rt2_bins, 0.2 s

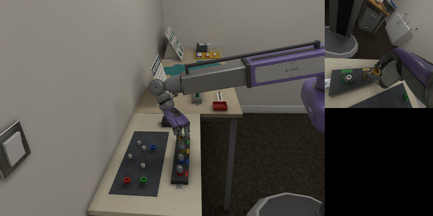R 625 197 90, 0 0 -100, -87 49 0, 20, tips 15 28 122, 24 63 122, 6 63 123, -7 29 64, -17 31 57. Base. Camera 423 1030 671, 28 -84 -46, -96 -29 -6

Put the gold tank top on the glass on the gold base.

0 127 128 126 128 128 128 244 128 128 128 128 128 128 128 128 128 128 128 128 128 128 128 128 128 128
